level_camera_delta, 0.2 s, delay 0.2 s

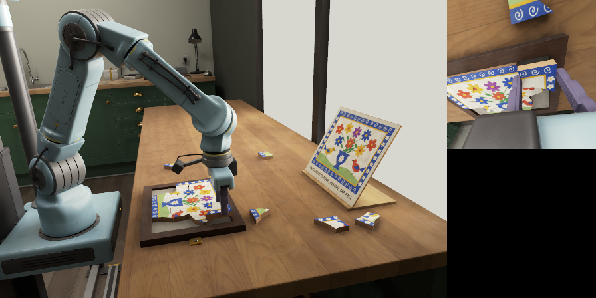R -27 346 700, 0 100 0, 20 0 -98, 51. Base. Camera 397, -2 30 95, 100 5 0

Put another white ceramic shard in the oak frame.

R501508500500500500495
